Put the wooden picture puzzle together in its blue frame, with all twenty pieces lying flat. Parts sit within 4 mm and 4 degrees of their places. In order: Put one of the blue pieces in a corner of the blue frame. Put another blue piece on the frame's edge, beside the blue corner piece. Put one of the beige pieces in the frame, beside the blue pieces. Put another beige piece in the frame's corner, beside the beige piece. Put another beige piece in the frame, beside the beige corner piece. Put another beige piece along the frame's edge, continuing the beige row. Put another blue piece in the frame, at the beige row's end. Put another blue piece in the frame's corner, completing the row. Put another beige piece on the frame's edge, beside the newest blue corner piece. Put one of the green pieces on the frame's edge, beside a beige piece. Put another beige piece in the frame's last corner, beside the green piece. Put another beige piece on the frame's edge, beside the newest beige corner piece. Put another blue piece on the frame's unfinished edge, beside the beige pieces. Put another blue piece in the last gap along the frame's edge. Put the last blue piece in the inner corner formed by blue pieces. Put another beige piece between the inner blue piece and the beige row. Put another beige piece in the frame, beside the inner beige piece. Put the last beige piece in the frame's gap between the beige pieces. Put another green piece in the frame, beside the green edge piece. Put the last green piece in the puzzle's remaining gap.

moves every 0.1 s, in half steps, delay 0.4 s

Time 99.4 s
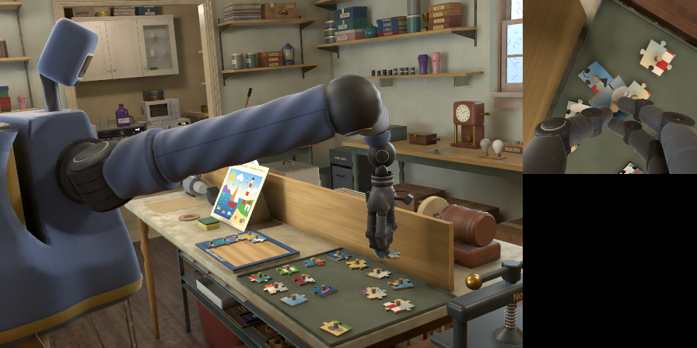C511 R577632613499600499433499426000t500492676i515519678m485508677e542521515

R440496580500570500500e501490568
R439498578500570500500e503504568
R442498575501568502500e497490568
R441496575502570501500e495490568
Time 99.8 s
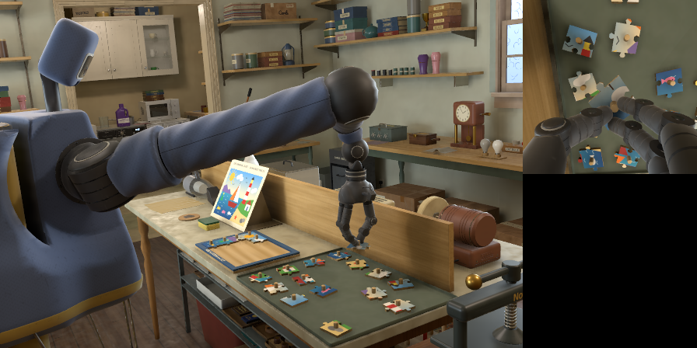C511 R563631633499600499405499470000t500492676i515519678m485508677e543516532

R441496575502570499500e498506565
R439496576500570500500e499516567
R439498578500570500500e492502573
R435498579500570500500e485490577
